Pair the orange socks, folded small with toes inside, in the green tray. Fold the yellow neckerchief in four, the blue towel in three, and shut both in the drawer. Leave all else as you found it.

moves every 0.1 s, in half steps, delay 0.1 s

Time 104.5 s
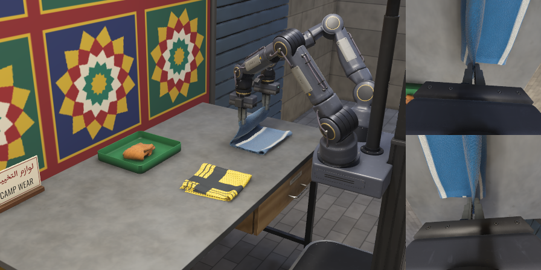C523 R575702803500600500416500554004e643604810 L545702756499600500584500446004e578599700

R574544453 L577544451
R565544460 L563544459
R552544466 L552546466
R534546477 L536546477
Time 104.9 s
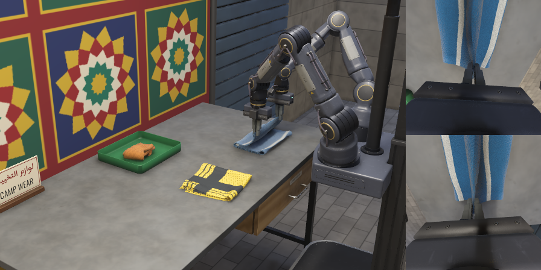C523 R589712795500600500416500554004e646601809 L559711747500600500584500446004e581596698

R521544485500500500509 L520544487500500500509
R513540492e480516511 L511538492
R511532494500500500510 L511532492500500500510
R509516493500500500508 L511516492500500500509
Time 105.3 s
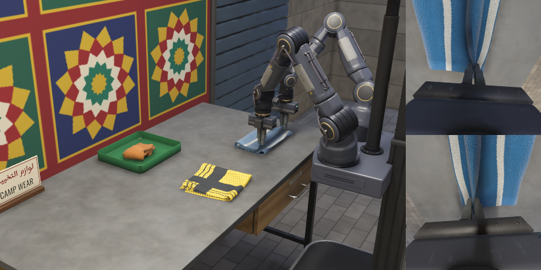C523 R592721792501600500416500554014e642604810 L562721745500600500584500446014e579598702

R509502493500500500509 L509504493500500500509
R507496493 L507496495
R507492495500500502512 L509492495500500500511
R509470493 L511470494
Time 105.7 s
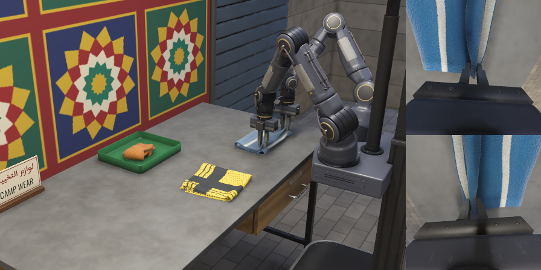C523 R594720791500600500416500554017e643603810 L564720744500600500584500446014e580598702

R515446494500500500510 L511446492
R522432503500504500500 L508430489500498500500
R525432520500506500503 L500428490500496500500
R531440547500512500500 L483436491500492500500
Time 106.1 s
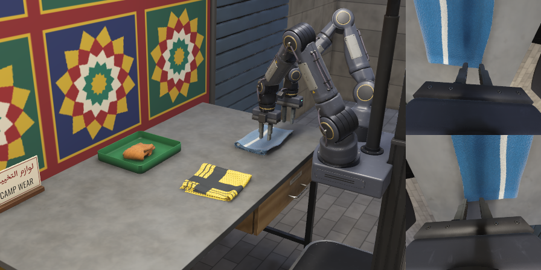C523 R598706794500600500417500556030e654597807 L564705742500600500585500448025e585592692

R537448573500518500504 L471442491500488500500
R543454586500522498500 L465448490500486500500
R545456588500522498504 L463450490500486500500
R545456586500522500500 L461450488500486500500
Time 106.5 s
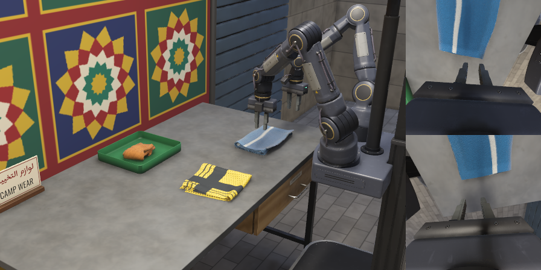C523 R607696812500600500427500569038e669593805 L557695741500600500590500457025e588590685

R542460582500520500500 L463454490500486500500
R526474553500512500500 L479470493
L494490497
R502498500
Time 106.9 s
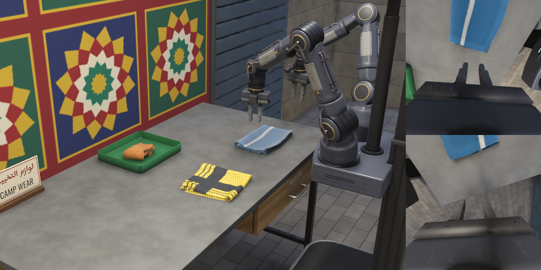C523 R611692821500600499433500574038e675592803 L553689739500600500592500461025e588590683

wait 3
R500500498
hold
R500500498
hold
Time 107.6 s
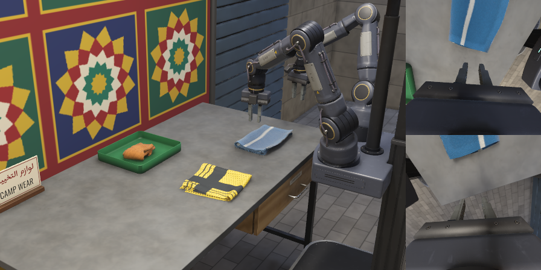C523 R611692821500600500432500574038e675592803 L553690740500600500592500461025e588590683

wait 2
B498503500
B495509500
B491517499
B487524499
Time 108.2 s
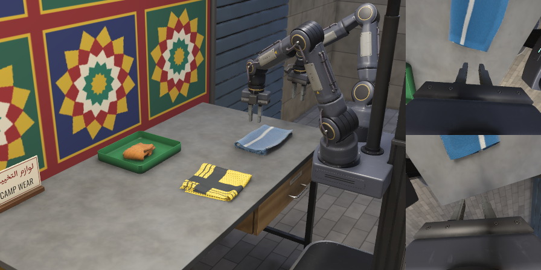C523 R611692819500600499432500574038e675592799 L553690737500600500592500461025e588590679

B483529499
B479535499
B477540499
B474546498
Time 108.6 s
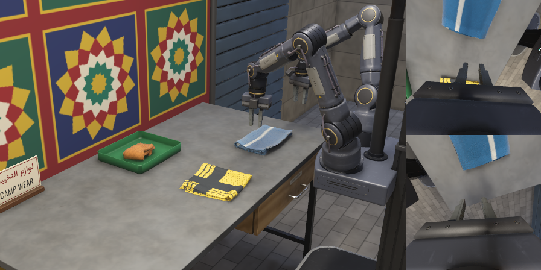C523 R611692803500600500433500574038e675592782 L553690722500600500592500461025e588590662

B471550498
B468555498
B467558498
B466561498
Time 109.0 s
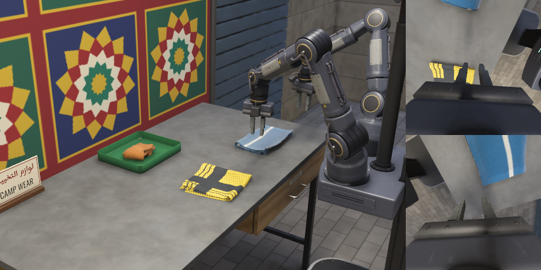C523 R611692778500600500433500574038e675592756 L552689698500600500592500460025e587590637

B464562498
B463564498
B463564498
B464563498
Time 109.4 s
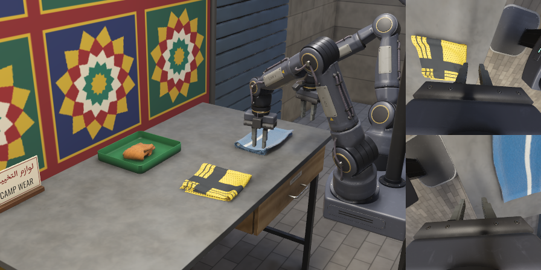C523 R610692744500600500434500575038e674592725 L551689663500600500592500460025e585590606

B465562498
L502500500 B465561498
B466559498
B468556498
